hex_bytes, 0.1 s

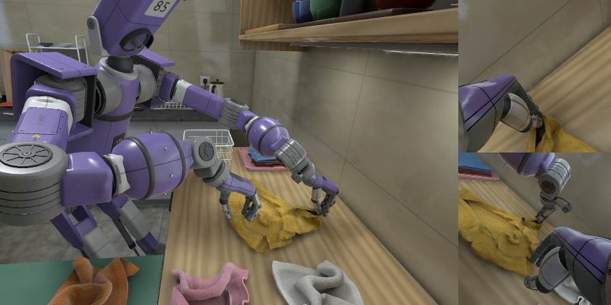R 38 412 579, 4 100 2, 94 -5 34, 26, tips 15 26 124, 21 68 126, 4 68 125, -13 68 122. L 309 475 690, 10 100 0, -100 10 0, 0, tips 15 -38 125, 20 -50 126, 3 -47 126, -13 -47 122. Base. Camera 528, 1 38 92, 100 -4 0

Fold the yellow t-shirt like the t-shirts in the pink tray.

84389583A7E88007CBB8D800800800800800800800800800800800800800800800800800800FEE800800800800800800800800800800800800800800800
